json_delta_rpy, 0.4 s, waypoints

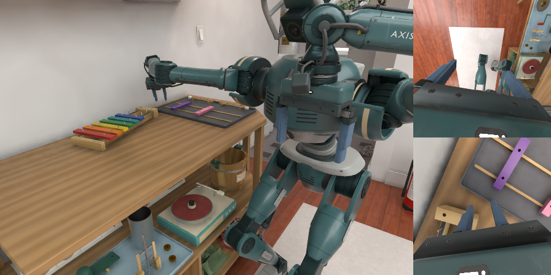R 93 -795 95, -24 -24 -94, -80 60 5, 39. L 364 202 250, 0 0 -100, 0 -100 0, 110. Base. Camera 802 433 476, -58 -71 -41, -76 65 -4

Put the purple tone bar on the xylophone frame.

{"right": {"position": {"x": -69.4, "y": -6.8, "z": -3.3}, "rotation": {"roll": -2.6, "pitch": 0.8, "yaw": -21.1}}, "left": {"position": {"x": 0.0, "y": -0.1, "z": 0.0}}, "base": {"forward": 0.1, "left": 0.0, "turn_left": 0.0}}
